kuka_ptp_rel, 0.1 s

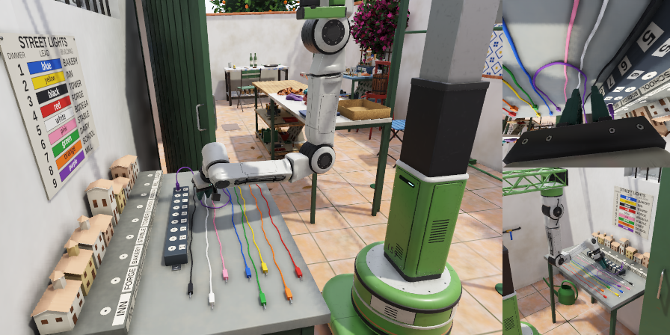R joints -2 -4 -12 100 -36 -89 78, 723 -88 50, 24 -53 -81, 92 40 1, 21. Torso joints 591. Base. Camera 681 929 562, -12 -92 -38, -99 14 -3

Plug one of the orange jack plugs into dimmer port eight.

PTP_REL {A1 -0.63, A2 -3.37, A3 -0.91, A4 2.57, A5 -1.04, A6 -0.22, A7 1.49}
